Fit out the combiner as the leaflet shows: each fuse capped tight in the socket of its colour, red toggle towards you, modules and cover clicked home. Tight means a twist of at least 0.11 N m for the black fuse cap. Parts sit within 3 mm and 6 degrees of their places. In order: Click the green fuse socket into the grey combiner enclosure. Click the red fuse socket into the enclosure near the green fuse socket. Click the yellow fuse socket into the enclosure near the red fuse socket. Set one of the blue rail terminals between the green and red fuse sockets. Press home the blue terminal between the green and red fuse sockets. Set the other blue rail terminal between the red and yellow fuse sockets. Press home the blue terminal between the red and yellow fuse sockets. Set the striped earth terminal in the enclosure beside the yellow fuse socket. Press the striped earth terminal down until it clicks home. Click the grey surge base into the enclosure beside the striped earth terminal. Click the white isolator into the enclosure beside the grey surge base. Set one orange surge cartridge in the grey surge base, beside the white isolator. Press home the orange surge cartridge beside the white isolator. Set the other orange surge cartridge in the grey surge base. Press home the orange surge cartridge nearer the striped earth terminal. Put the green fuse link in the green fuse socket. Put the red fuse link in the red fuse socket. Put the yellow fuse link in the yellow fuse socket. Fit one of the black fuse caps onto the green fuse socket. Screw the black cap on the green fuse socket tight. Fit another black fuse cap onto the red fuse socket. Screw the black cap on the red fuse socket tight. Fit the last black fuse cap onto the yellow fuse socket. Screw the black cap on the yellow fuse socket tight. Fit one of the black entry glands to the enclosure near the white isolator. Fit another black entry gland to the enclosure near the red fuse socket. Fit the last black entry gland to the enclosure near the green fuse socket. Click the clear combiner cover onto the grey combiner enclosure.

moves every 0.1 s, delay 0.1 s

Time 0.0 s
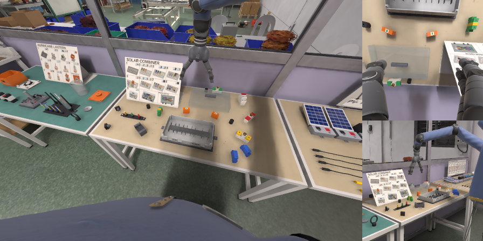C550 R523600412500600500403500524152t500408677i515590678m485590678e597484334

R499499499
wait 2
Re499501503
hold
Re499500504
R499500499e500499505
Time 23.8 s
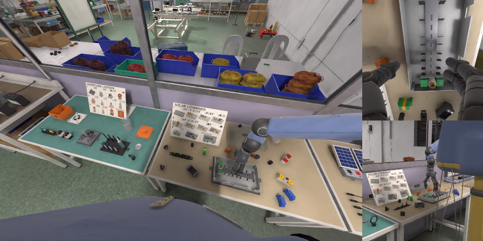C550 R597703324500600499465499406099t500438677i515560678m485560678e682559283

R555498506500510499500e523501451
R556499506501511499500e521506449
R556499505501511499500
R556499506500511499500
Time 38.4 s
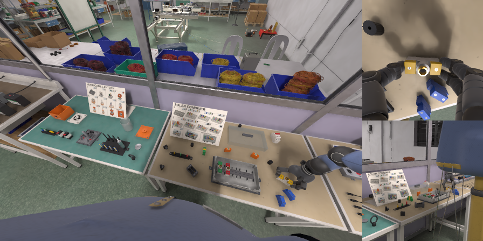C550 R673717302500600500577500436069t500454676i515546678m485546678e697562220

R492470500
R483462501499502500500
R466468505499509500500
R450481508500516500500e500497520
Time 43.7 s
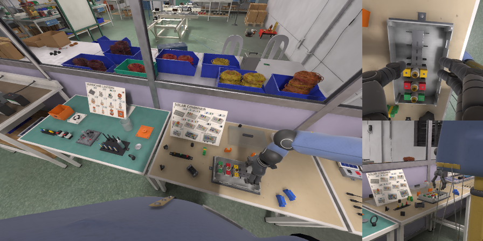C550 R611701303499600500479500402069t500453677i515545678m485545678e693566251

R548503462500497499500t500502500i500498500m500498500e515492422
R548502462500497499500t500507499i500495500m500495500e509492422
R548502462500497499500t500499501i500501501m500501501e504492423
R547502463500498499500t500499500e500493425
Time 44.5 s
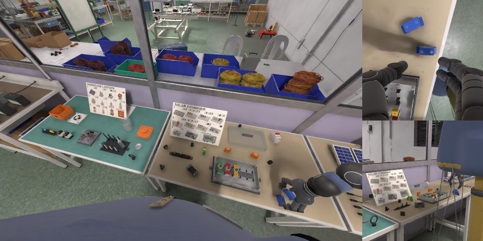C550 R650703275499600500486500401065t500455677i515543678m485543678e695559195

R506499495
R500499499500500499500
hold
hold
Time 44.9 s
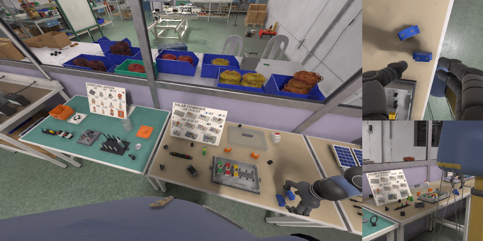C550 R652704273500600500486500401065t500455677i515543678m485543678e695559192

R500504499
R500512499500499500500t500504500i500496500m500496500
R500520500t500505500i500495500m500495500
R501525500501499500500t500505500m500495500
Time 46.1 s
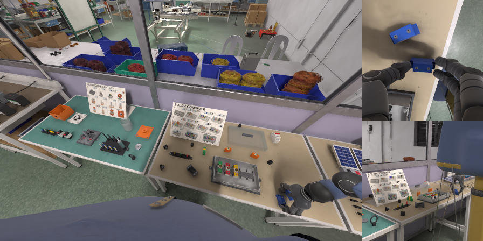C550 R652717273500600500488500401045t500466676i515534678m485533678e696562200

Rt500502500i500498500m500498500
Rt500505498i500495498m500495498
Rt500509496i500493497m500493497
Rt500509497
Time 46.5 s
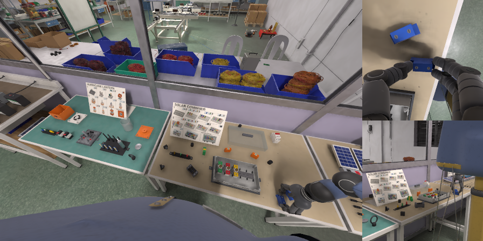C550 R652716273500600500488500401040t500469676i515531678m485531678e696562200

Rm500493498
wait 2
R499493499
R498484500
R495470501
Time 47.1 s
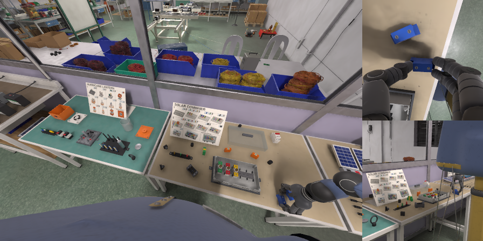C550 R652713273500600500488500401040t500469676i515531678m485531678e696561198

R490460504
R477460513
R463467521500501500500
R454480528499502500500
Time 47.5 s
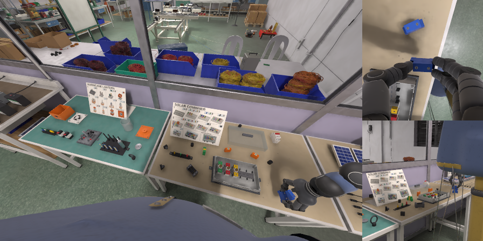C550 R643698279500600501487501401040t500469676i515531678m485531678e696560200

R449492531499502500500e506506565
R448498532499502500500e502506574
R448499530499503500500e497509574
R447499529500503501500e492509571
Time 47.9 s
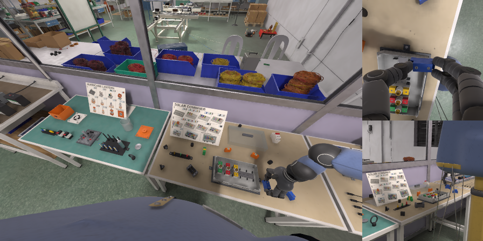C550 R621696292501600500483500401040t500469676i515531678m485531678e697564232

R447498529500503501500
R448498530500503500500
R448499530500502500500
R448499531500502500500e474508570
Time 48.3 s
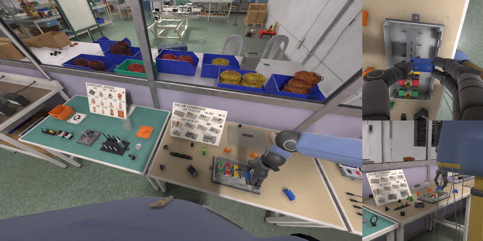C550 R598696305500600500479500402040t500469676i515531678m485531678e689569266

R449499530500502500500
R454501527500502500500
R461504522
R474506514
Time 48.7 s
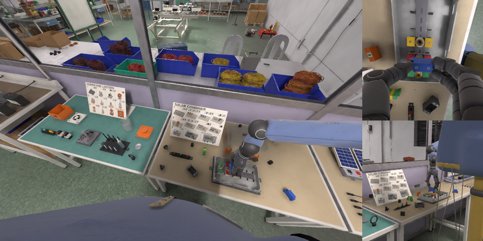C550 R579697317501600499476500403040t500469676i515531678m485531678e675572292

R486507506
R494505501
hold
hold
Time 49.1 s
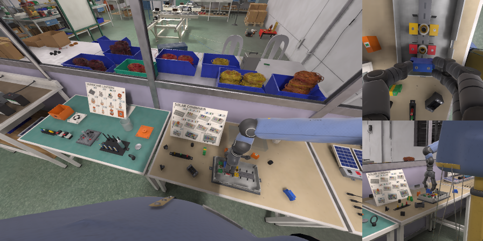C550 R575700319500600499477500403040t500469676i515531678m485531678e672575296

hold
R500502500e501498498
R501507501e500501498
R500512501
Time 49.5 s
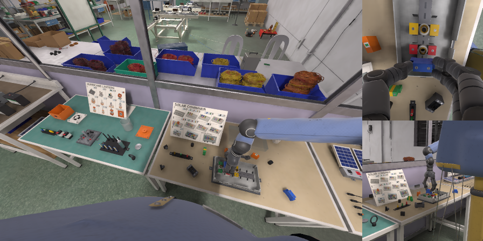C550 R575701319500600500477500403040t500469676i515531678m485531678e672575297

R500516500
R499515499
R499512498500501500500
R499509499
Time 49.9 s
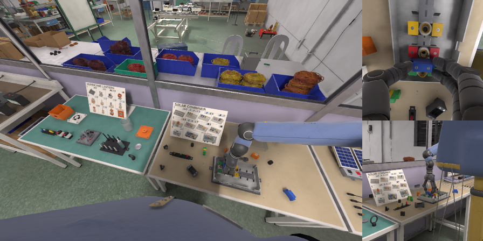C550 R575708319500600499476499403040t500469676i515531678m485531678e671579296

R499507499
R499504499
hold
hold
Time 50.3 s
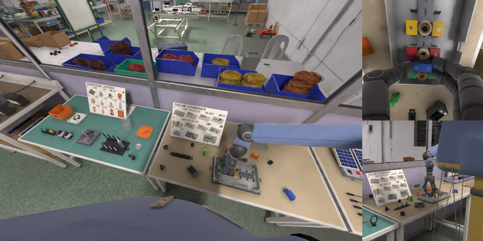C550 R575710320500600499476499403040t500469676i515531678m485531678e671581296

R499499500t500507498i500494499m500494499
R499498500t500503499i500498500m500498500
Rt500497500i500502500m500502500
R498498499t500495500i500504500m500503500
Rt500495500m500504500
Rm500503500
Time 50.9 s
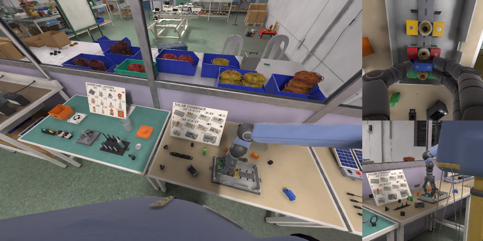C550 R575710320500600499476499403045t500466676i515533678m485533678e671580296

Ri500501500m500501500
hold
hold
R498495495
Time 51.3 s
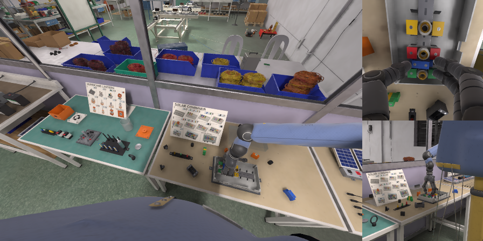C550 R575710319500600499476499403049t500463676i515535678m485535678e671580296

R497493490
R494494483500499500500
R492498479
R494502482
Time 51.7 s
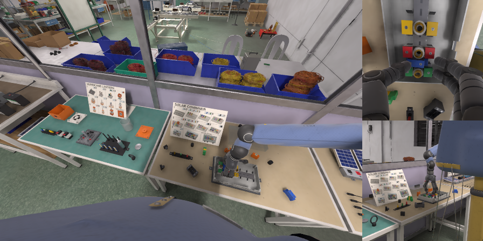C550 R574708314500600500476500403049t500463676i515535678m485535678e671581295

R496505490
R498507495e499502499
R499509498t500500501e500503498
R499512498t500501501
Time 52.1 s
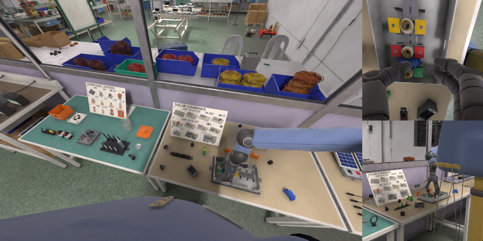C550 R573710311500600501477501403049t500463676i515535678m485535678e671582296

R499513497
R499513497t500500502
hold
Rt500499503
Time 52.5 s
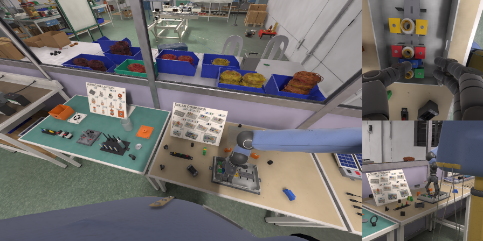C550 R573711312501600504476504403047t500465675i515535678m485535678e672583295

hold
R498511497494499501500t500498504
R498506497
R499499497t500497504
